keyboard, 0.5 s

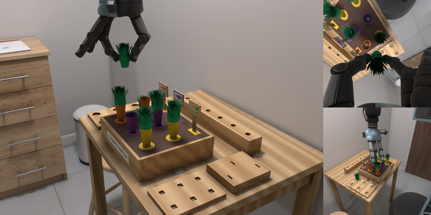R -107 215 833, 0 100 1, -99 0 17, 27, tips 0 -27 175, 30 117 164, 0 23 178, -30 113 166. Camera 472, 0 42 91, 100 0 0

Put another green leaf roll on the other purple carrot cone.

> d20 f52 s83 x15
